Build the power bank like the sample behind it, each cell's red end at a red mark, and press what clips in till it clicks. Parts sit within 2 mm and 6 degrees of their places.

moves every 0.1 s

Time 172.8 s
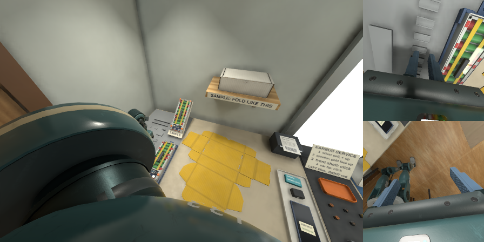C541 R614555202499600500568501427110e589518133 L449641358500600499594499465021e404581299 E547541

L494499555
L495500554
L495503555e521494538
L495506553e525496536
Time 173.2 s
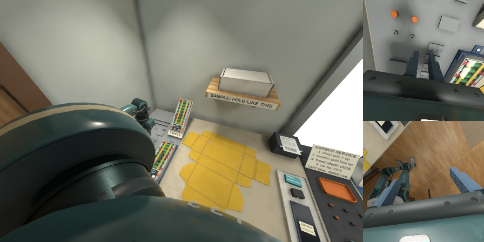C541 R614555202499600501568501427110e589518133 L447641381501600499594499465021e411578316 E547541

L495510544e525499529
L496511533
L498509517
hold
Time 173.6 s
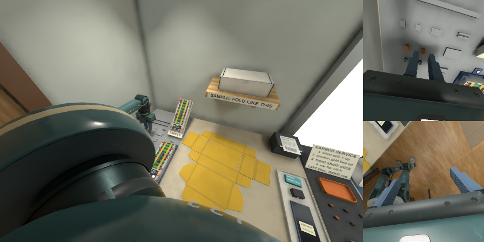C541 R614555202499600500568501427110e589518133 L445645395501600499594499465021e420578326 E547541

L500502500
hold
hold
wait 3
L501500499
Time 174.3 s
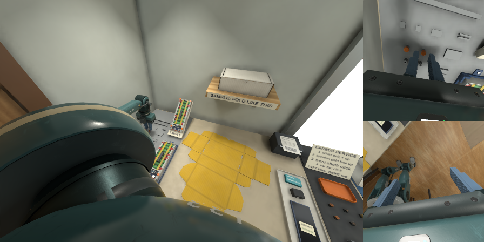C541 R614555202499600500568501427110e589518133 L445645395501600499594499465021e420578326 E547541

hold
hold
hold
L500506500
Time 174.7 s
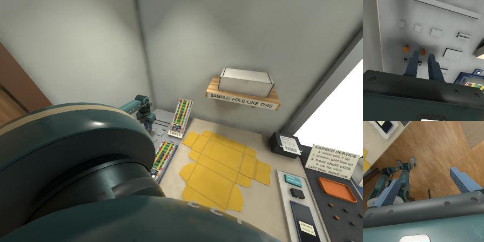C541 R614555202499600500568501427110e589518133 L445645395501600499594499465021e420578326 E547541

L499511500
L499511500
L500508501
L501505500
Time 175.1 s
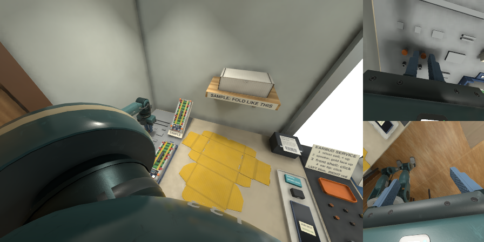C541 R614555202499600500568501427110e589518133 L445650395501600499594499465021e421579326 E547541

L500502500
hold
L500500500500500500485
hold
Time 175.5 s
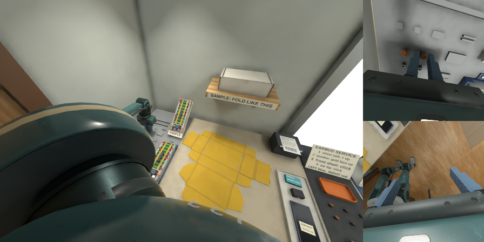C541 R614555202499600500568501427110e589518133 L445650395501600499594499465014e422580326 E547541

hold
hold
L500499500
L500494500
